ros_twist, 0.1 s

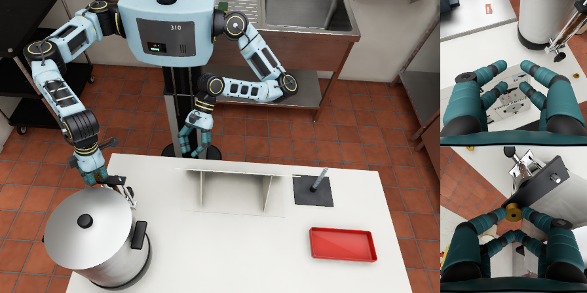R 607 -165 1201, 15 -15 -98, 69 73 0, 16, tips 18 -16 129, 19 17 130, -19 6 126, -19 -3 125. L 484 119 1201, 67 -24 -70, -34 -94 0, 17, tips 19 17 131, 19 -17 131, -19 -17 131, -19 17 131. Base. Camera 1004 223 1984, -57 -1 -82, -6 100 3

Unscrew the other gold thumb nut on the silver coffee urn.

right_twist: {linear: {x: 0.009, y: 0.033, z: -0.001}, angular: {x: 0.00, y: 0.00, z: 2.19}}
right_gripper: {position: 0.001}
right_thumb: {thumb_x: 0.000, thumb_y: 0.000, thumb_z: 0.000}
right_index: {index_x: 0.000, index_y: 0.000, index_z: 0.000}
right_middle: {middle_x: 0.000, middle_y: 0.000, middle_z: 0.000}
right_ring: {ring_x: 0.000, ring_y: 0.000, ring_z: 0.000}
left_twist: {linear: {x: -0.001, y: -0.004, z: 0.001}, angular: {x: 0.00, y: 0.00, z: 0.00}}
left_gripper: {position: 0.018}
left_thumb: {thumb_x: 0.000, thumb_y: 0.000, thumb_z: 0.000}
left_index: {index_x: 0.000, index_y: 0.000, index_z: 0.000}
left_middle: {middle_x: 0.000, middle_y: 0.000, middle_z: 0.000}
left_ring: {ring_x: 0.000, ring_y: 0.000, ring_z: 0.000}
cmd_vel: {linear: {x: 0.000, y: 0.000}, angular: {z: 0.00}}
